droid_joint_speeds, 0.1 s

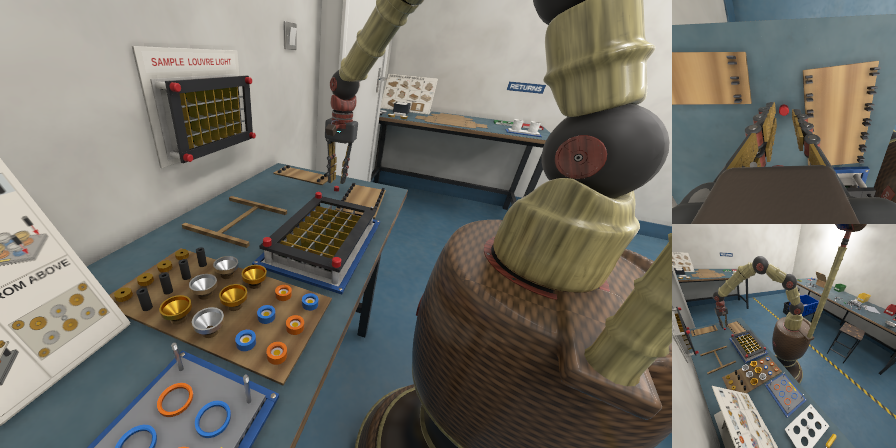R joints 28 27 32 77 0 44 53, 595 -294 52, 0 0 -100, -99 -16 0, 26. Torso joints 136. Base. Camera 149 530 412, 41 -76 -50, -86 -50 7

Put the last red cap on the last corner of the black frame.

[-0.01, 0.05, 0.02, -0.02, 0.00, -0.05, 0.01, 0.80, 0.000, 0.000, 0.000, 0.00]
